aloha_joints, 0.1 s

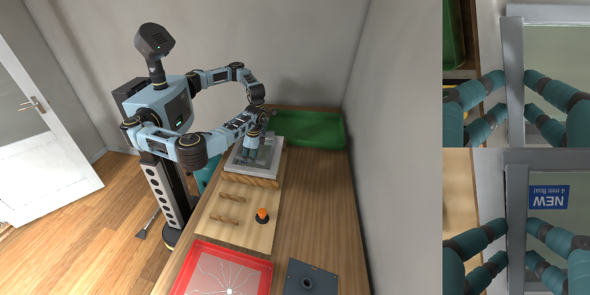R joints 92 21 -94 91 97 -88 -20, 448 -30 139, -10 0 -100, 0 100 0, 12, tips 19 -13 131, 19 15 131, -19 15 131, -19 -14 131. L joints 89 52 -90 114 -96 86 -28, 455 181 139, 10 0 -100, 0 -100 0, 12, tips 19 12 131, 19 -16 131, -19 -15 131, -19 14 131. Torso joints 734. Base. Camera 623 -715 756, -33 72 -61, 94 33 -11
[1.545, 0.910, -1.579, 1.985, -1.684, 1.502, -0.496, 0.11, 0.019, 0.012, 0.131, 0.019, -0.016, 0.131, -0.019, -0.015, 0.131, -0.019, 0.014, 0.131, 1.599, 0.363, -1.641, 1.586, 1.687, -1.539, -0.350, 0.11, 0.019, -0.013, 0.131, 0.019, 0.015, 0.131, -0.019, 0.015, 0.131, -0.019, -0.014, 0.131, 0.734, 0.000, 0.000, 0.000]

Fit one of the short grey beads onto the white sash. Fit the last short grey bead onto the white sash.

[1.526, 0.913, -1.593, 2.000, -1.713, 1.477, -0.523, 0.00, 0.019, 0.002, 0.127, 0.019, 0.000, 0.124, -0.019, 0.003, 0.124, -0.019, 0.000, 0.125, 1.580, 0.359, -1.653, 1.575, 1.671, -1.524, -0.366, 0.00, 0.019, -0.004, 0.127, 0.019, -0.001, 0.124, -0.019, -0.001, 0.124, -0.019, 0.000, 0.125, 0.734, 0.000, 0.000, 0.000]
